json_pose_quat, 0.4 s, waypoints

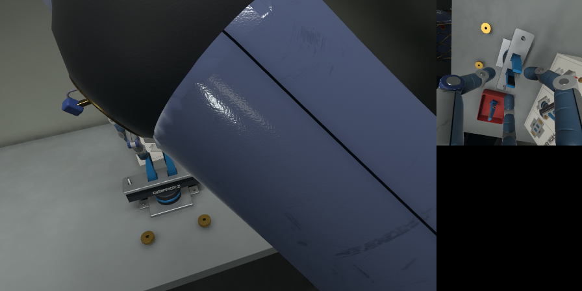R 634 0 187, 0 0 -100, 81 -59 0, 50, tips 0 -32 147, 29 17 146, -29 17 147. Camera 214 144 492, 62 -48 -62, -66 -75 -8
{"arm": {"position": [0.634, 0.000, 0.187], "rotation": [0.001, 0.891, 0.454, 0.002], "gripper": 0.050, "thumb": [0.000, -0.032, 0.147], "index": [0.029, 0.017, 0.146], "middle": [-0.029, 0.017, 0.147]}}

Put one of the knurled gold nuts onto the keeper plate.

{"arm": {"position": [0.581, 0.067, 0.153], "rotation": [0.003, 0.969, 0.249, -0.001], "gripper": 0.036, "thumb": [0.000, -0.024, 0.145], "index": [0.019, 0.011, 0.144], "middle": [-0.019, 0.011, 0.144]}}
